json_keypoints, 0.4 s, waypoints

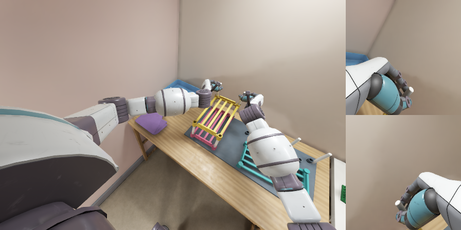R 896 40 233, 62 62 -48, 73 -68 5, 10, tips 26 45 153, 31 74 155, 6 75 155. L 898 204 234, 79 -46 -40, -51 -86 -1, 10, tips 27 -43 153, 33 -74 155, 7 -72 154. Base. Camera 139 44 759, 54 38 -75, 58 -82 0
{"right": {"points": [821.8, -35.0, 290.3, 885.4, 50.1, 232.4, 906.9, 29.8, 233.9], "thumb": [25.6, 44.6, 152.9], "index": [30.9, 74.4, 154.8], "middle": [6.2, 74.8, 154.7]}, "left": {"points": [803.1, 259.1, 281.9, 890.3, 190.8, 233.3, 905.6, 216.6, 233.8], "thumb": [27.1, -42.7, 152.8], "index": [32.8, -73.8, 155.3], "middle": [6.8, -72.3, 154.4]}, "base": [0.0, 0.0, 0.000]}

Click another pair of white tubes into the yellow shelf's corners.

{"right": {"points": [823.0, -35.2, 295.8, 885.3, 51.2, 238.1, 909.7, 28.3, 239.8], "thumb": [24.0, 40.6, 153.1], "index": [30.1, 76.5, 154.0], "middle": [6.2, 77.7, 154.5]}, "left": {"points": [804.4, 259.0, 287.6, 890.4, 188.4, 239.4, 908.1, 218.2, 239.9], "thumb": [25.0, -39.0, 152.7], "index": [32.8, -76.8, 154.6], "middle": [6.8, -76.3, 154.0]}, "base": [0.1, 0.0, 0.000]}
